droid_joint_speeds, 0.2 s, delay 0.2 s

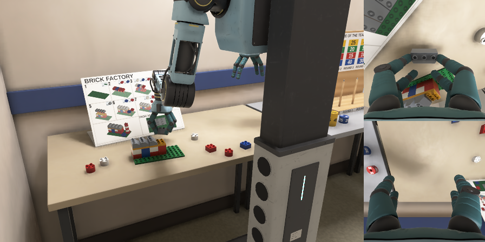R joints 42 54 -56 127 -115 100 153, 367 -187 256, 0 0 -100, 0 100 0, 112, tips 19 -66 131, 19 66 131, -19 66 131, -19 -66 131. L joints 1 10 -12 94 8 -96 64, 386 228 53, -7 5 -100, -62 -79 0, 43, tips 19 29 131, 19 -30 131, -19 -22 130, -19 22 130. Torso joints 813. Base. Camera -667 616 510, 85 -39 -35, -42 -91 -2

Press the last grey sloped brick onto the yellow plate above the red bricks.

[0.00, 0.00, 0.00, 0.00, 0.00, 0.00, 0.00, 0.00, 0.000, 0.000, 0.000, 0.000, 0.000, 0.000, 0.000, 0.000, 0.000, 0.000, 0.000, 0.000, 0.01, 0.36, -0.25, 0.41, 0.27, -0.20, -0.89, 0.74, 0.000, 0.000, 0.000, 0.000, 0.000, 0.000, 0.000, 0.000, 0.000, 0.000, 0.000, 0.000, 0.000, 0.000, 0.000, 0.00]
